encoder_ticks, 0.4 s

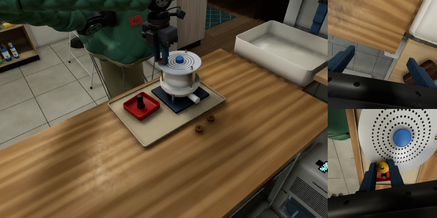R joints -40 127 58 134 -63 79 -28, 522 -209 166, 0 0 -100, 99 13 0, 25. L joints 119 21 -102 71 116 -98 49, 886 55 321, 0 0 -100, 0 100 0, 110. Torso joints 476. Camera 1071 -658 604, -56 46 -69, 67 75 -5
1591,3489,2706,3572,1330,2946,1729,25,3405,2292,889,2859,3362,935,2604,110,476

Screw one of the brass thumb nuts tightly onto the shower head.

1661,3518,2625,3572,1359,2898,2301,13,3405,2291,889,2858,3363,934,2603,110,474
